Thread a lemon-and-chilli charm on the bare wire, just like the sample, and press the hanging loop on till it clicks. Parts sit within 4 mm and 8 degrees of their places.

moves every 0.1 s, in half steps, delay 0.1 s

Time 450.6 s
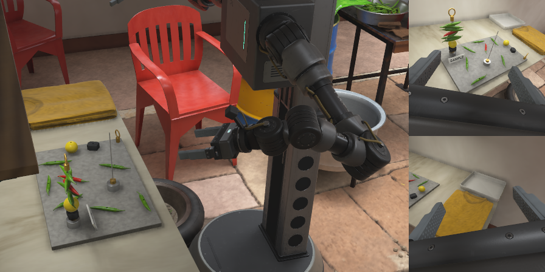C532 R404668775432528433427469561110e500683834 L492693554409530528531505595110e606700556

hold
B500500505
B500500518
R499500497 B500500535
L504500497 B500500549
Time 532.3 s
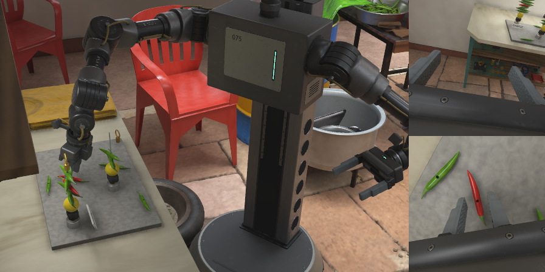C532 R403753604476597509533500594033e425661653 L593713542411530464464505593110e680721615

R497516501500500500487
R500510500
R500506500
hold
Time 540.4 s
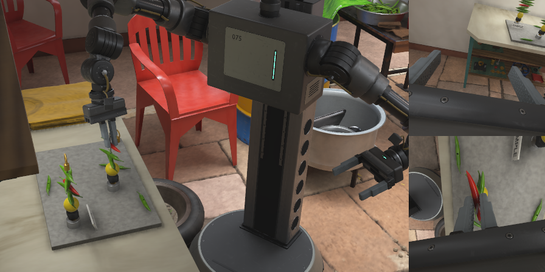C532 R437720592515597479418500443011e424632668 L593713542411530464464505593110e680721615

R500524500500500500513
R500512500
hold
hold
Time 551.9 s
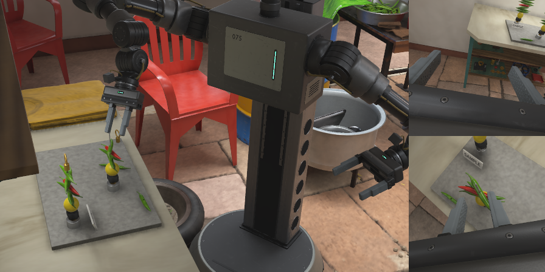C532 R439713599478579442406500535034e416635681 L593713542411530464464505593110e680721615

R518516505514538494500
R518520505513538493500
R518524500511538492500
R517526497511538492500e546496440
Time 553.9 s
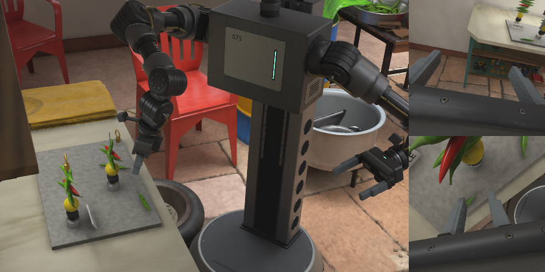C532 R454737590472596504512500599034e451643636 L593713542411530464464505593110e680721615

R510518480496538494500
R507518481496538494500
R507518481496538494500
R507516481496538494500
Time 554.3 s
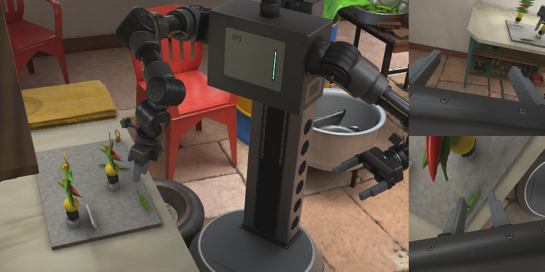C532 R457741585480597509543500590034e455648632 L593713542411530464464505593110e680721615

R509516482496540494500
R508516484495540493500
R505516485495538493500
R503514486494538495500
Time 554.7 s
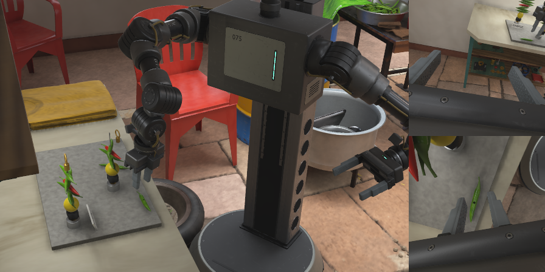C532 R458745582487599511566500575034e456654630 L593713542411530464464505593110e680721615

R504514488496538496500e502514496
R504512491495538497500e497504501
R504512493495534497500e495504502
R503510495495530497500
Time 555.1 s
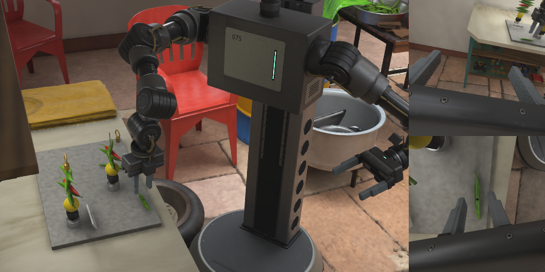C532 R459747579493599510584500555034e456657629 L593713542411530464464505593110e680721615

R499508497495522497500
R500506500496514498500
R500502500498508499500
hold
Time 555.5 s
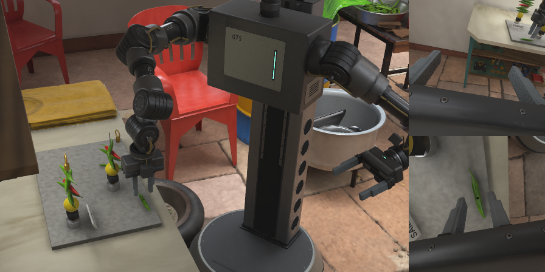C532 R459749578497600508592500540034e454659630 L593713542411530464464505593110e680721615

hold
R500500500
hold
R500506500
R500516500
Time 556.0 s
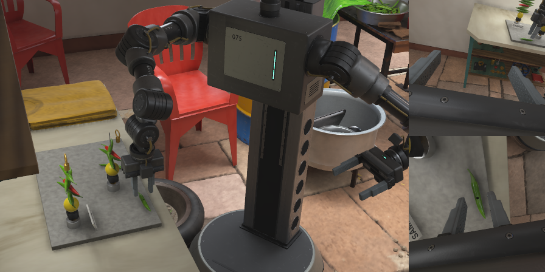C532 R459749578497600508592500539034e454659630 L593713542411530464464505593110e680721615

R500524500
R500528500
R499524502
R499518502
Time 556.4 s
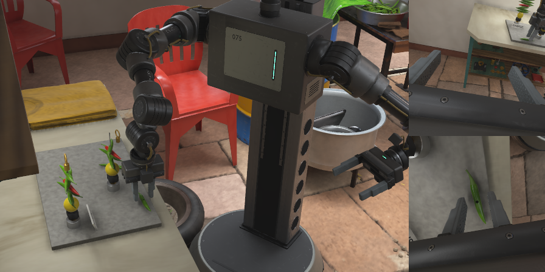C532 R459754578497600508592500539034e454662630 L593713542411530464464505593110e680721615

R499512502500500500486
R500508500
R500504500
R500502500
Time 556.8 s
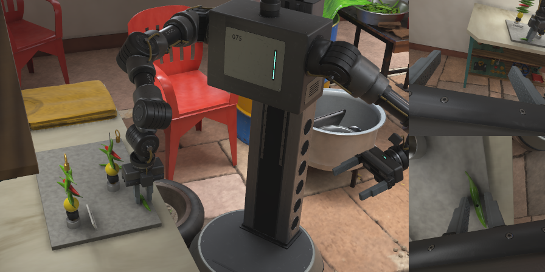C532 R459756578497600508592500539025e454664629 L593713542411530464464505593110e680721615

R500500500500500500488
R500500500
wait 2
R499500502500500500497
R499500502500500500497
R500500500500500500497
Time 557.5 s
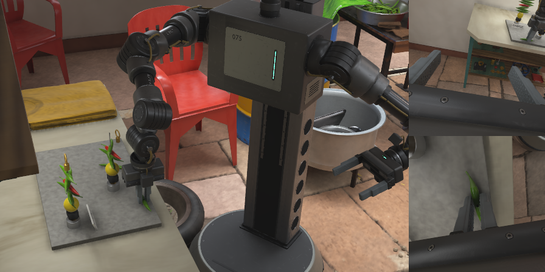C532 R459757578497600508592500539011e454664629 L593713542411530464464505593110e680721615

R498500499500500500497
R500500500500500500497
R500500500500500500505
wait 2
R498478499500504500500
R496452498500510500500
R490424497500514500500
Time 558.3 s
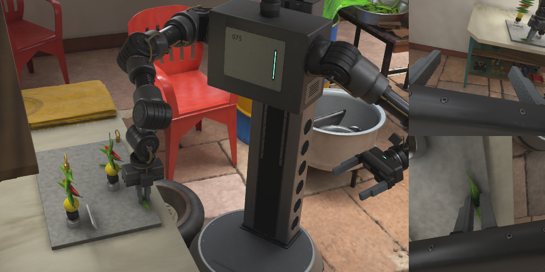C532 R459757578497600508592500539011e454663629 L593713542411530464464505593110e680721615

R487410495500518500500e507432508
R477400493500520500500e514426507
R471398490500518500500e521430506
R462398492500518500500e524438505
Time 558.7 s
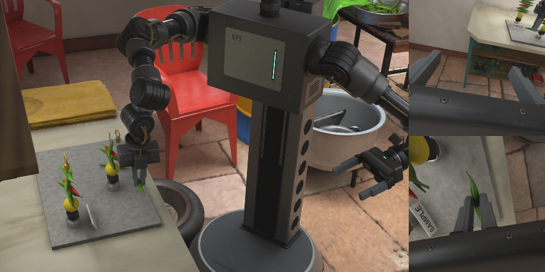C532 R456738577498600508596500527011e455651631 L593713542411530464464505593110e680721615

R454402495500518500500e527446505
R448406501500520500500e524452505
R444414510500518500500e520458505
R441430520500516500500e501460516
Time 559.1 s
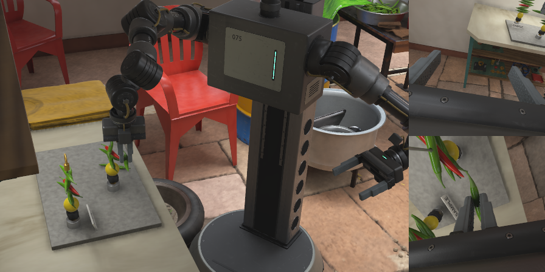C532 R448718576499600508599500514011e460640632 L593713542411530464464505593110e680721615

R443448529500514500500e487460522
R450466537502512501500e473464531
R461480538500510500500
R472490533500506500500
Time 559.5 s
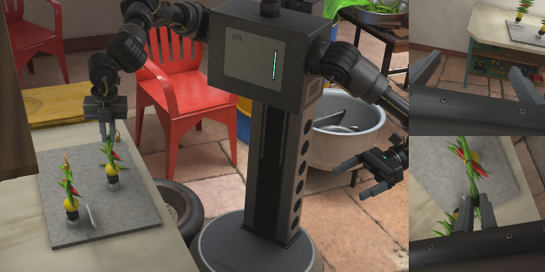C532 R436706581500600508600500503011e458632637 L593713542411530464464505593110e680721615

R482496527500504500500
R492498516
hold
hold
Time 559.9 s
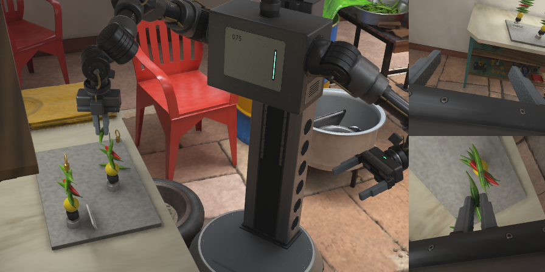C532 R432705587500600508600500500011e451629642 L593713542411530464464505593110e680721615

hold
R501502507
R504502515
R508500524
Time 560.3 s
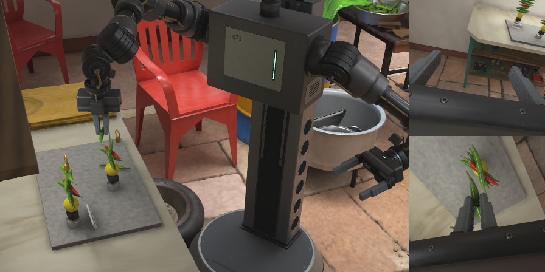C532 R432705587500600508600500500011e451628643 L593713542411530464464505593110e680721615

R512500529
R512504530
R511506528
R508504520
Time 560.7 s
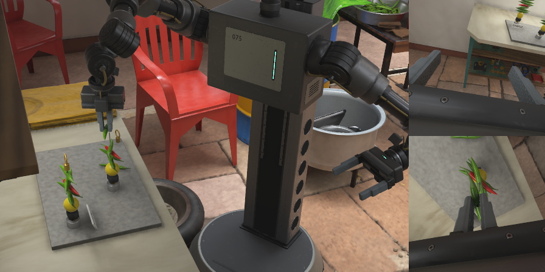C532 R434705592500600508600500500011e445626648 L593713542411530464464505593110e680721615

R506504514
R504506506
R501508503
R500512500
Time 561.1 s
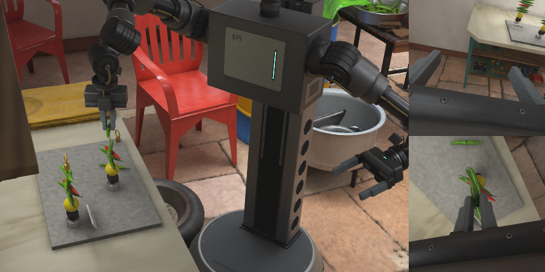C532 R436707596500600508600500500011e442625652 L593713542411530464464505593110e680721615

R500514500
R500522500
R500530500
R500540500
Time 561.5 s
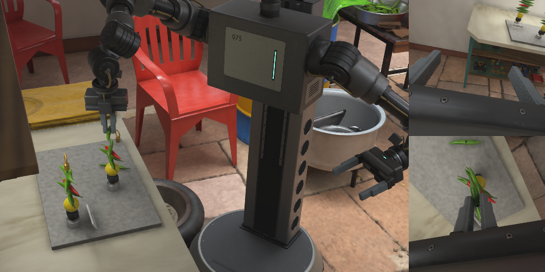C532 R436709595500600508600500500011e441627651 L593713542411530464464505593110e680721615

R500542500
R499536502
R499526502500500500513
R500514500
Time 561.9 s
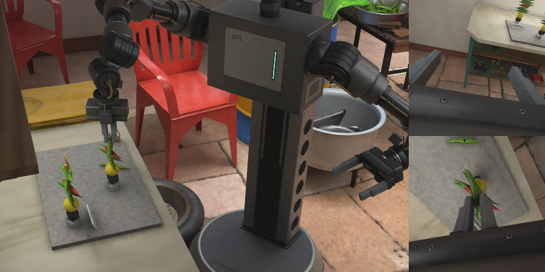C532 R436717595500600509600500500011e438632650 L593713542411530464464505593110e680721615

hold
hold
hold
hold
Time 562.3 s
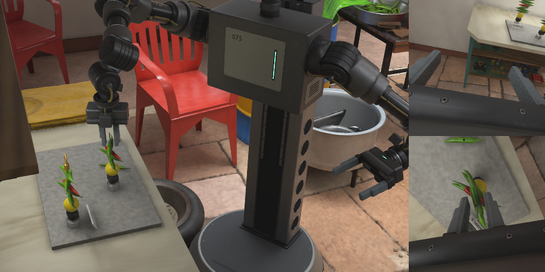C532 R436719595500600509600500500024e438633650 L593713542411530464464505593110e680721615

hold
R500492496500490500500
R499484488500482500500
R500478482503472499500
R503478481504466500510e544482475
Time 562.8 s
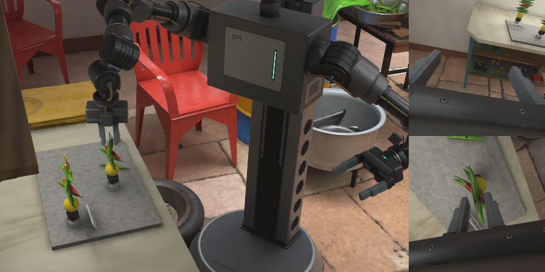C532 R436717594499600509600500508024e440632649 L593713542411530464464505593110e680721615

R505478482504462502500
R505480485504460502500
R506484487504460502500
R505486489504460502500
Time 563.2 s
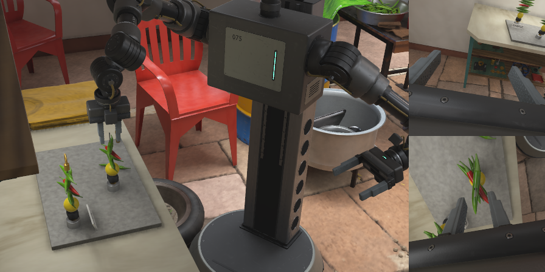C532 R437713590496599511594500535034e448629645 L594713542411530464464505593110e680721615

R506488492504460502500
R507492495504458502500e517494493
R508494497503460504500e511494496
R509496500503460504500
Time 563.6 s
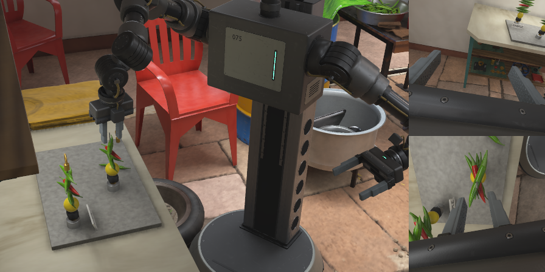C532 R438711589491599512580500560034e453627642 L594713542411530464464505593110e680721615

R510498503503460504500
R509500504503460504500e500494504
R511502505503460504500e496496504
R508504506503460504500e496490507
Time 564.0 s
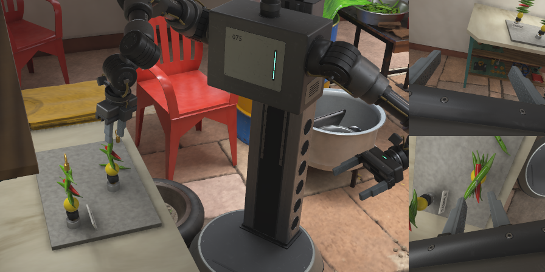C532 R440711589486598511560500580034e454625643 L594713542411530464464505593110e680721615

R510506507503460504500e496490509
R509508509503460504500e487496512
R511508510500460504500e485496512
R508510511500460504500
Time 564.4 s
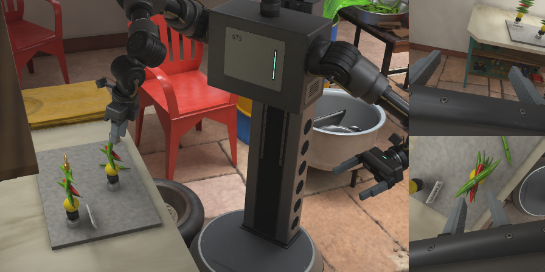C532 R442712591480598508534500594034e453623645 L593713542411530464464505593110e680721615

R507510513500460504500
R509512513501460503500e484494514
R509512513500460504500e477502515
R508514515500460504500
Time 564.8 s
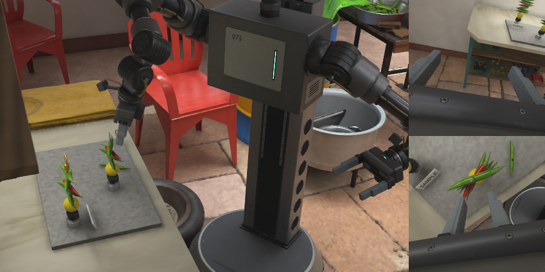C532 R444714593476597501506500600034e450622648 L593713542411530464464505593110e680721615

R506516514500460504500
R506516514500460504500
R505516516500460504500
R505516516498460504500e466512519
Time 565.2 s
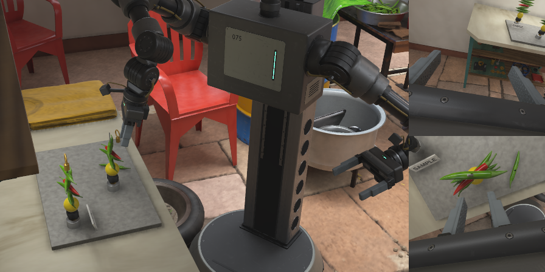C532 R445718596473596494478500597034e446622651 L593713542411530464464505593110e680721615

R504518515498462504500e463516520
R503520517498460504500
R503518517497460505500
R504518515496460504500
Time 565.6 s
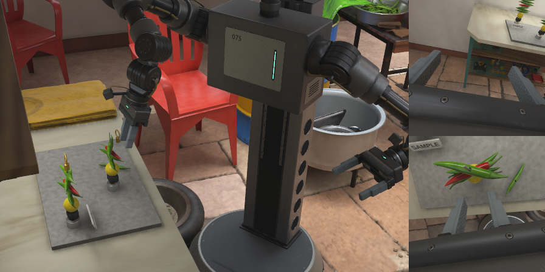C532 R446721599473595487454500589034e440624655 L593713542411530464464505593110e680721615

R501518516496460503500
R499520515496460503500e462518526
R498520517496460503500e457530528
R498520517496460503500e458530530
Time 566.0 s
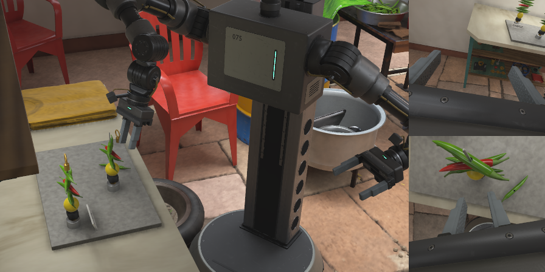C532 R446725602476594476428500570034e434625660 L593713542411530464464505593110e680721615

R496518516496460503500
R495518513496460504500
R495520515494460504500
R495520515495460502500
